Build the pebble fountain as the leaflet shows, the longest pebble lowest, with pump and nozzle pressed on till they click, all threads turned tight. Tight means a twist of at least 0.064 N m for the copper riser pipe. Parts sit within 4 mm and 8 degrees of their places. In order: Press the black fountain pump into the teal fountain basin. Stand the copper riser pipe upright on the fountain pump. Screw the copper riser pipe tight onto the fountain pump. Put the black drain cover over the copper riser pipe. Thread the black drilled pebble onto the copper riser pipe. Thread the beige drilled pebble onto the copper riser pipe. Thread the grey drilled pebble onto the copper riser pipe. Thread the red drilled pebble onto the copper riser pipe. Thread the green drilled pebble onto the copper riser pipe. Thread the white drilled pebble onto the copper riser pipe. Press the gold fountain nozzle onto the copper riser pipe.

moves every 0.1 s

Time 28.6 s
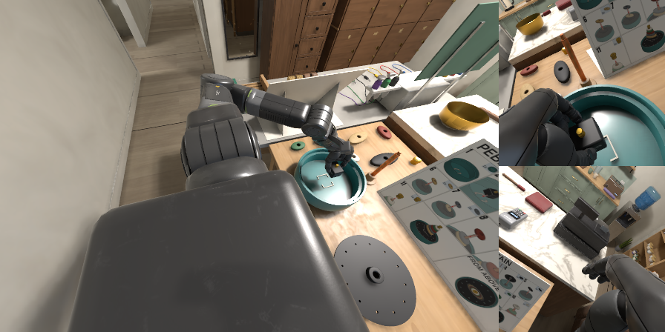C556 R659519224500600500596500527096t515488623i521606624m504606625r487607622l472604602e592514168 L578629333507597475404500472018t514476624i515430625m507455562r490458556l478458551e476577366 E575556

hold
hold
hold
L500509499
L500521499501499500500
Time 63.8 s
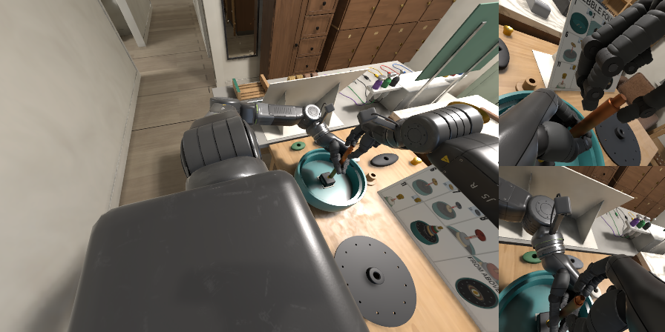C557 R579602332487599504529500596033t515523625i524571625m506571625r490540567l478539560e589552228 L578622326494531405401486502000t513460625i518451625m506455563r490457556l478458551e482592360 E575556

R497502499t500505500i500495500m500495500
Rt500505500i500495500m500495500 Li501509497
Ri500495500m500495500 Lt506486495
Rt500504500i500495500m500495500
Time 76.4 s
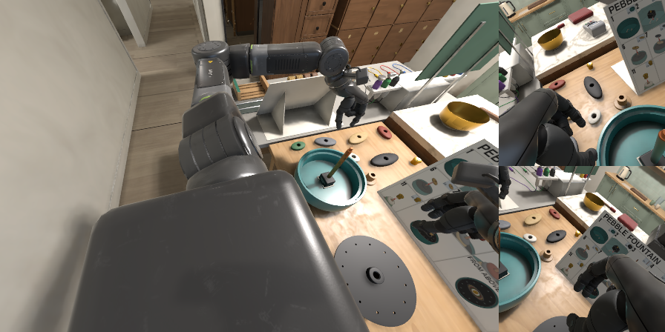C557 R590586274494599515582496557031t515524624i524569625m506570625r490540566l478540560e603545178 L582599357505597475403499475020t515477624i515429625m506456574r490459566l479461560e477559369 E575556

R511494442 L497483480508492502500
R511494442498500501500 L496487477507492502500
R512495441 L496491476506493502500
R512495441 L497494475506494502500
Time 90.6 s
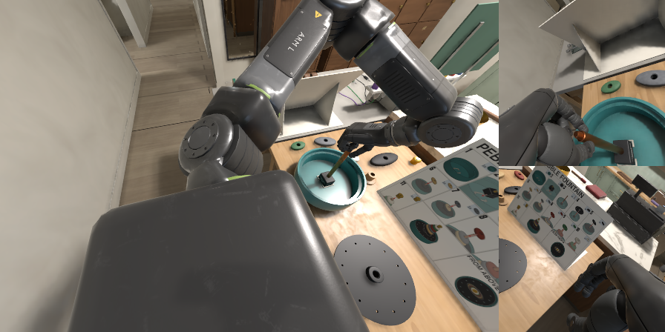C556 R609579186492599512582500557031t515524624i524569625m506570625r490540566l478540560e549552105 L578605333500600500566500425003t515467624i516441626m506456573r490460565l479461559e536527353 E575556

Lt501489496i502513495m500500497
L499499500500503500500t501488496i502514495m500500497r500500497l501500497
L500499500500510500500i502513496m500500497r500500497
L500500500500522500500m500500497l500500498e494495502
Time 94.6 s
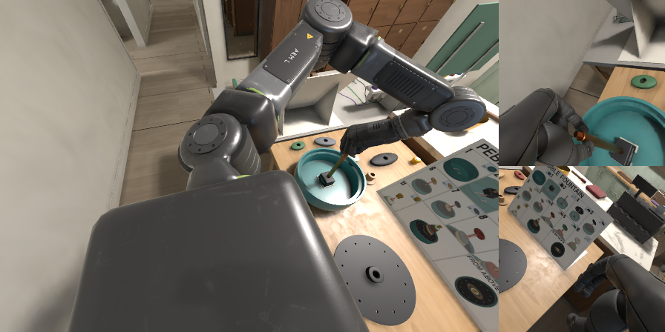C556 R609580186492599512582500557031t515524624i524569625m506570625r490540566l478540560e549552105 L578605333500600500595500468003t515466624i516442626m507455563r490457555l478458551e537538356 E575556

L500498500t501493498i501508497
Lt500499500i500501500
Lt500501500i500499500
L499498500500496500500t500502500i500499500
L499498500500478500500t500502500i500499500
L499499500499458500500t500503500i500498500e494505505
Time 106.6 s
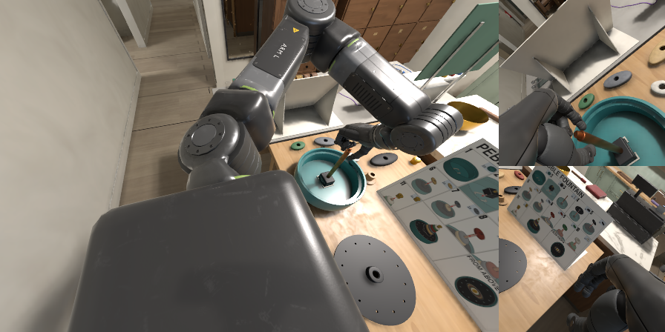C556 R609580186492599512582500557031t515524624i524569625m506570625r490540566l478540560e549552105 L578606333501600500531500405011t515472624i515434626m506457574r490460566l479461559e529537361 E575556

L499499500500458501500
L499498500500479501500
hold
hold
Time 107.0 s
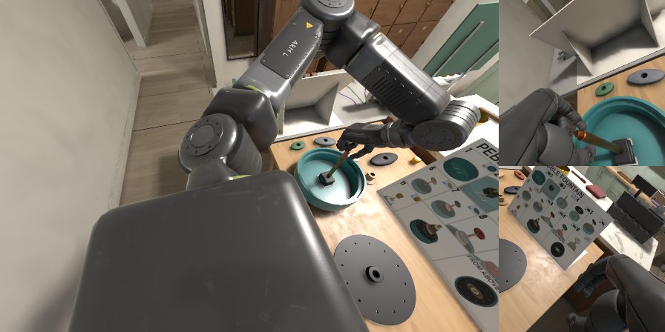C556 R609579186492599512582500557031t515524624i524569625m506570625r490540566l478540560e549552105 L578605333500600500556500417011t515472624i515434626m506457574r490460566l479461559e535533356 E575556

hold
Lt500497500i501505500
Lt500496500i501506500
L499500501i501506500
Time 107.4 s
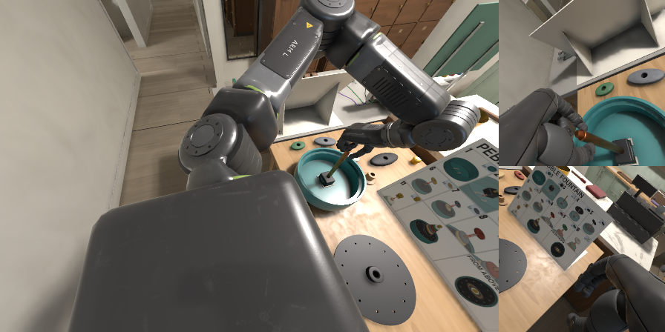C556 R609579186492599512582500557031t515524624i524569625m506570625r490540566l478540560e549552105 L578605333500600500556500417008t515470624i516438626m506457574r490460566l479461559e535533356 E575556

Lt500497500i501506500
Lt500497500i500501499
Lt500499500
Lt500497499i500506498
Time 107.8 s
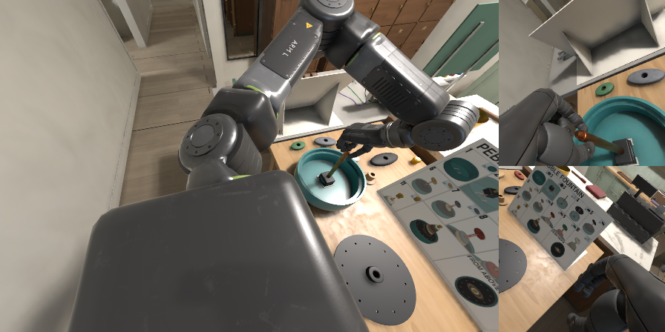C556 R609579186492599512582500557031t515524624i524569625m506570625r490540566l478540560e549552105 L578605333500600500556500417005t515468624i516440625m506456574r490460566l479461559e535533357 E575556

Lt500492497i501512497m500500497r500500497l500500498
Lt501488496i502515496l501500497
Lm500500497r500500497
L500499500500503500500m500500497r500500497l501499497
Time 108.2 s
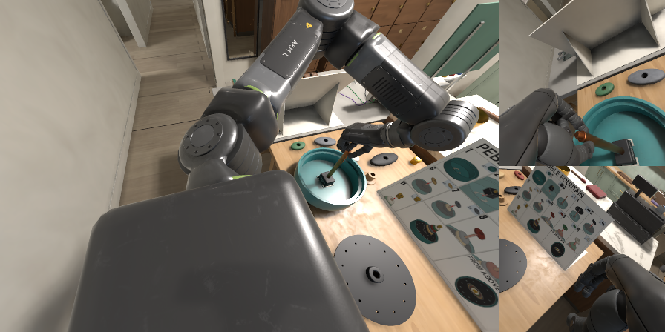C556 R609579186492599512582500557031t515524624i524569625m506570625r490540566l478540560e549552105 L578605333500600500556500417003t515467624i516442626m506456571r490460563l479461557e535533356 E575556

L500499500500510500500m500500497r500500497e497496501
L500500500500520499500m500500497r500500497l500500498
L499500500500535499500m500500497r500500497l500500498
L499500500499546500500e476496512
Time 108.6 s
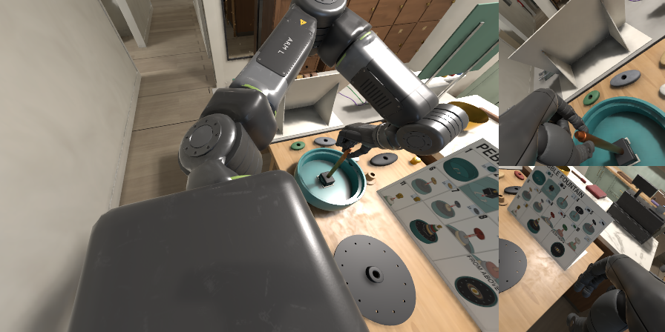C556 R609580186492599512582500557031t515524624i524569625m506570625r490540566l478540560e549552105 L578606333500600500523500403003t515467624i516442626m507456567r490460559l479460554e531532358 E575556

L499500500500552500500m500500497r500499498l500499498
L500500500500554500500
L499500500500554500500m500500497r500499498l500499498e451517523
L499500500500554500500
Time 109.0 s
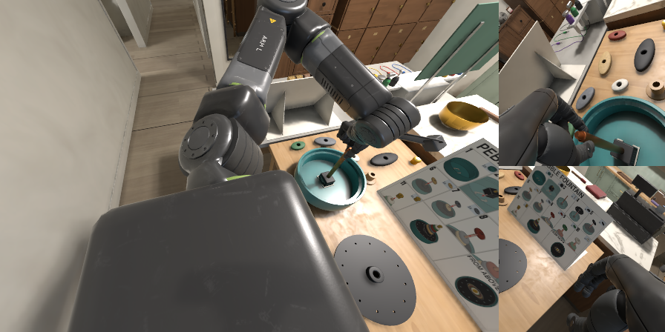C556 R609579186492599512582500557031t515524624i524569625m506570625r490540566l478540560e549552105 L578605333500600500459500409003t516467624i516442626m507456565r491459558l479459552e516534366 E575556

L499500500500554500500e438531520
L499500500499552500500m500499499r499498499
L499500501499551500500
L499500500499549499500
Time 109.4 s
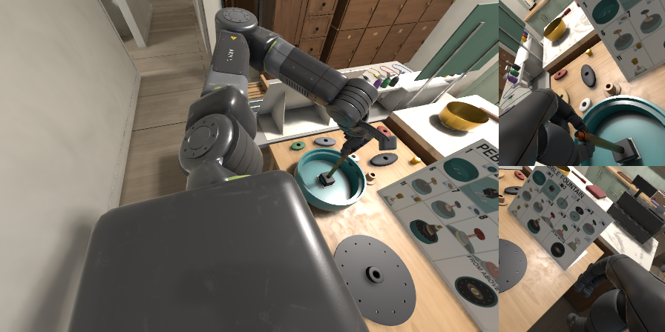C556 R609579186492599512582500557031t515524624i524569625m506570625r490540566l478540560e549552105 L578606333499600500408499461003t516467624i516442626m507455563r490458556l478459551e493545371 E575556

L499500500499546499500
L499500501499542500500
L499500501499541500500
L499500501499540500500
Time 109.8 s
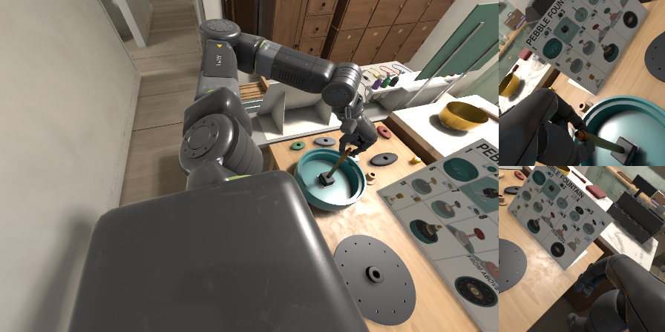C556 R609580186492599512582500557031t515524624i524569625m506570625r490540566l478540560e549552105 L578606333500600501404500529003t516466624i516442626m507455563r490457556l478459551e483549371 E575556

L499500501499540500500
L499500501499541501500
L499500501499543501500t499490497l500499500
L499500500499546501500
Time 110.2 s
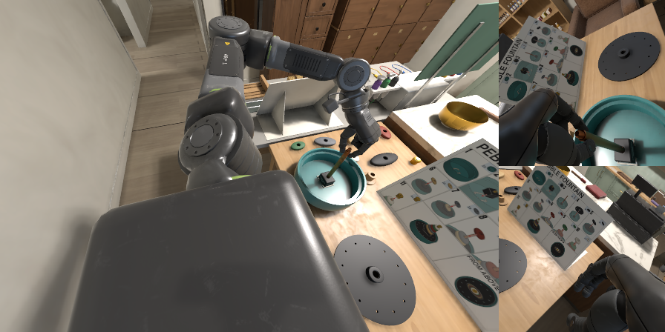C556 R609580186492599512582500557031t515524624i524569625m506570625r490540566l478540560e549552105 L578606333501600501437500577003t518466624i516441626m507455563r490457556l478458551e489548371 E575556

L499500500499550501500
L499499500499544501500t496491497
L499499501499527501500
Li503515495
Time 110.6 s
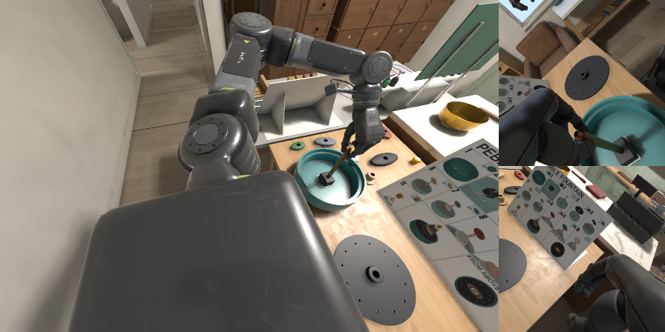C556 R609580186492599512582500557031t515524624i524569625m506570625r490540566l478540560e549552105 L578606333501600500481500598002t518465624i516441626m507455563r490457556l478458551e501547371 E575556

hold
hold
L500498501500492501500
L501497501500486500500
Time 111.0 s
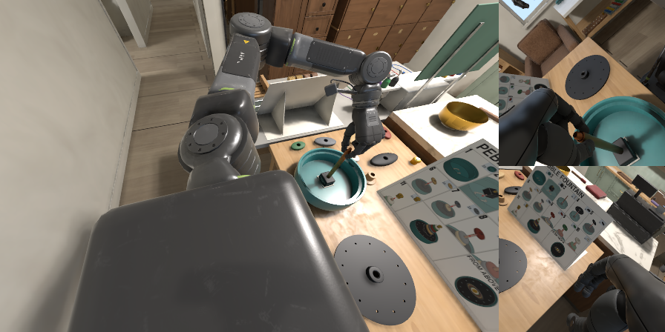C556 R609580186492599512582500557031t515524624i524569625m506570625r490540566l478540560e549552105 L578606333500600500475500597002t516466624i517442626m507455563r490457556l478458551e501547371 E575556

L501497501500488500500
hold
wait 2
Lt499495499i500507498
L501498502t500499500i500499500
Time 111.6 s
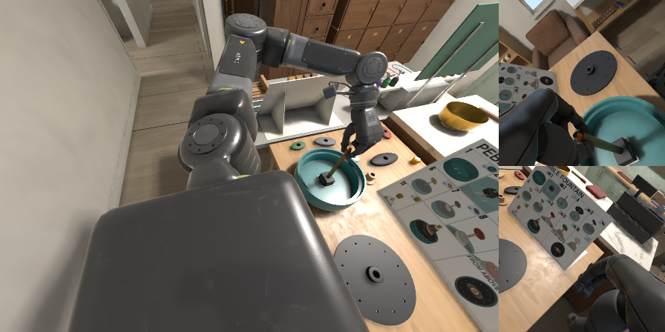C556 R609579186492599512582500557031t515524624i524569625m506570625r490540566l478540560e549552105 L577606333500600500469500595002t515466624i517442626m507455563r490457556l478458551e498547371 E575556

Lt500501500
L502497501t500502500i500499500
L501489501t500503500i500499500
L501479500t500503500i500499500
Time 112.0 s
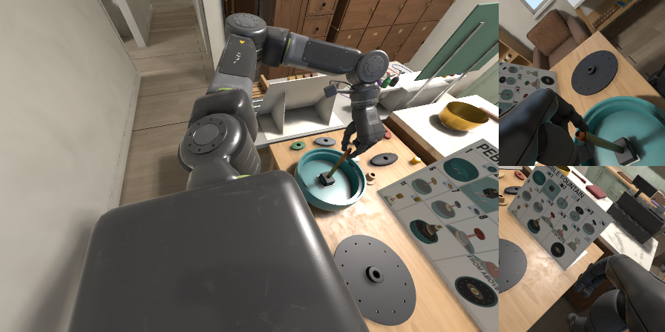C556 R609579186492599512582500557031t515524624i524569625m506570625r490540566l478540560e549552105 L578604333500600500468500595006t515468624i517439627m507455563r490457556l478458551e498547371 E575556

L500473498t500509500i499490499m500501504r500500503l501502502
L501473493t500514500i499485498r500501504l500501503
L505478479499501503500t500518501i499482499m500500506r500502507l501502505
L509483463498503506500t500517501i499485500m500500506l500501503
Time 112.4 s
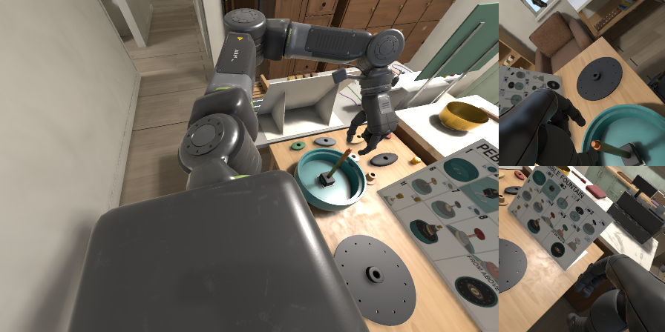C556 R609579186492599512582500557031t515524624i524569625m506570625r490540566l478540560e549552105 L579594330499600500468500595026t515481624i516424625m507456567r490459560l478459554e500545371 E575556

L512492451498505508500t500510500m500500506r500499503e538487492
L514500446498506508500t500504500m500501505r500500502l500500502e542487489
L514507444498506508500r500500502e545490486
L513514446498505508500e546495483
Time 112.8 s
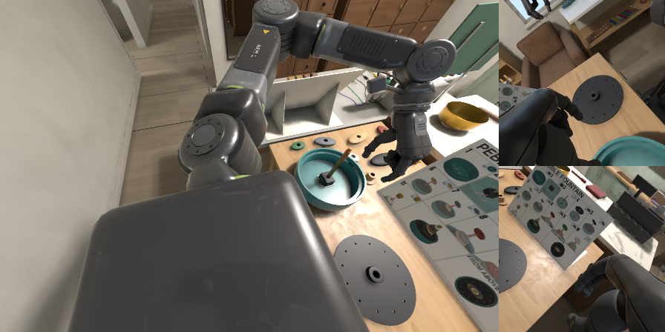C556 R609580186492599512582500557031t515524624i524569625m506570625r490540566l478540560e549552105 L583593309488599498476499597040t515491625i515416626m507457574r490459564l478460557e517540366 E575556

L512520447498505508500r500500501l500500502e549501479
L512524449498505508500r500501501e547505477
L511528452498505507500e545511475
L510531454498506507500l501501501e544516472
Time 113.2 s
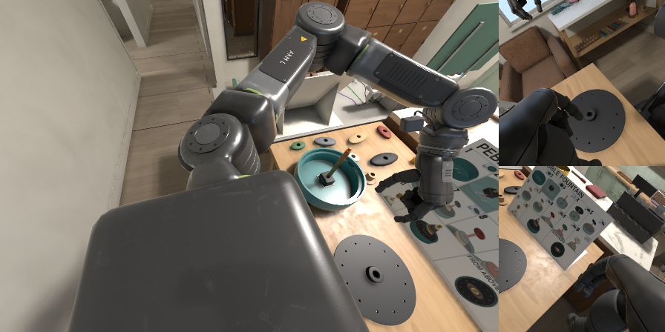C556 R609579186492599512582500557031t515524624i524569625m506570625r490540566l478540560e549552105 L588602288476597497483499599040t515491625i515416626m507457574r490460566l478460559e537541357 E575556

L510535455498506507500e543519468
L510537457498505508500e542523464
L509540459499505508500e537528462
L509541461499505507500e534530460
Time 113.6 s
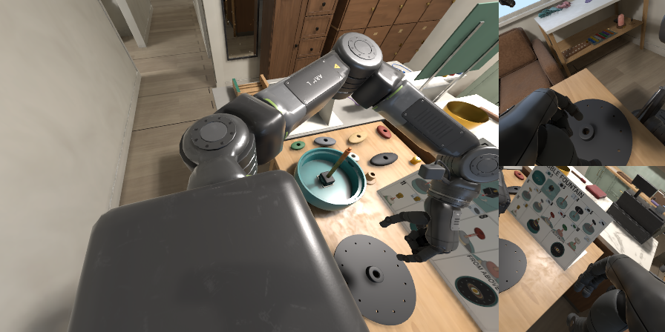C556 R609579187492599512582500557031t515524624i524569625m506570625r490540566l478540560e549552105 L592617270464593497491500600040t515491625i515416626m507457574r490460566l479461560e554550343 E575556

L508545465499506507500e529534458
L507544469499505507500
L504539476500504506500
L502529485500503504500
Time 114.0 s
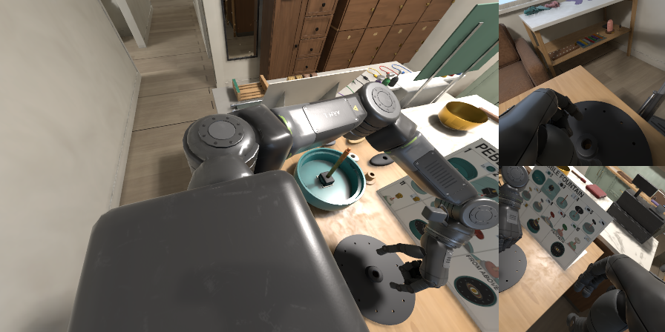C556 R609580187492599512582500557031t515524624i524569625m506570625r490540566l478540560e548552105 L595634257455589499498500600040t515491625i515416626m507457574r490460566l479461560e564565326 E575556

L501516493
L499506498500501500500
hold
L499498501
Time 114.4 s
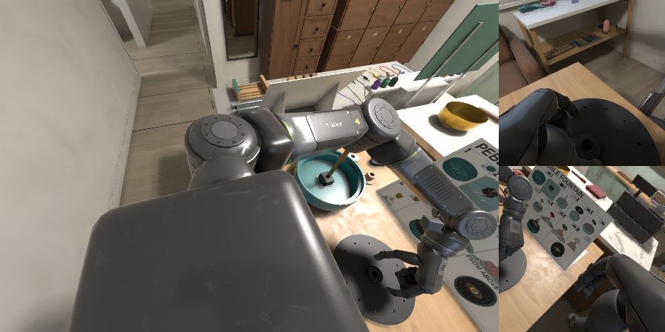C556 R608580187492599512582500557031t515524624i524569625m506570625r490540566l478540560e549552105 L595640255453588501501500600040t515491625i515416626m507457574r490460566l479461560e565569322 E575556

hold
hold
L500510501e498513498
L500521501e495524496
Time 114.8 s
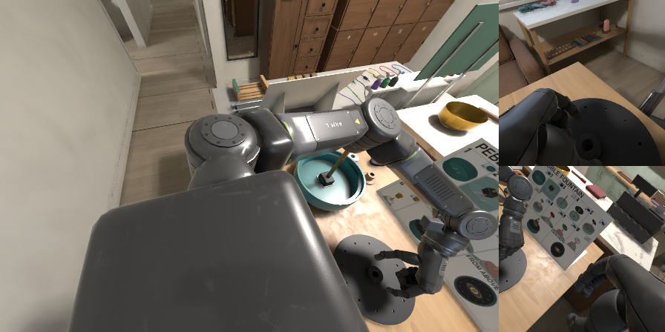C556 R609580187492599512582500557031t515524624i524569625m506570625r490540566l478540560e549552105 L596641255453588500501500600040t515491625i515416626m507457574r490460566l479461560e565570322 E575556

L498526500e496525493
L499521500e497516493
L499512500e499508495
L499504501500499500500e500502499
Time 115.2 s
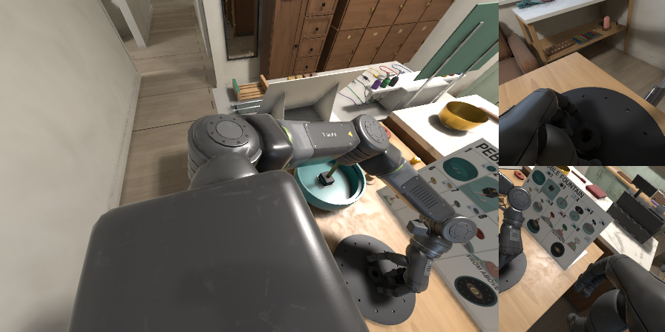C556 R609580187492599512582500557031t515524624i524569625m506570625r490540566l478540560e549552105 L595650254453588500501500600040t515491625i515416626m507457574r490460566l479461560e564578319 E575556

Le501498500
hold
hold
Lt500497500i500504500
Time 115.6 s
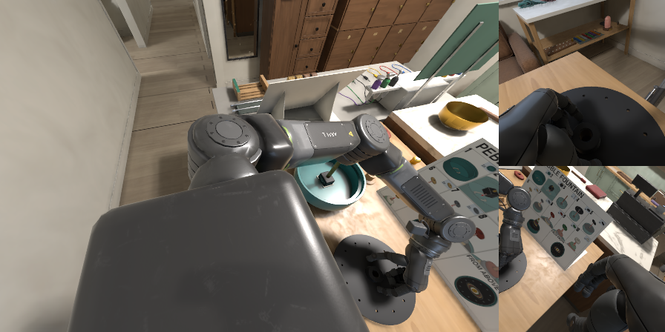C556 R609580187492599512582500557031t515524624i524569625m506570625r490540566l478540560e549552105 L595650255453588500500500600040t515491625i515416626m507457574r490460566l479461560e564577320 E575556

hold
L499499500t500497500i500504500
Lt500497500i500505500
Lt500497500i500505500
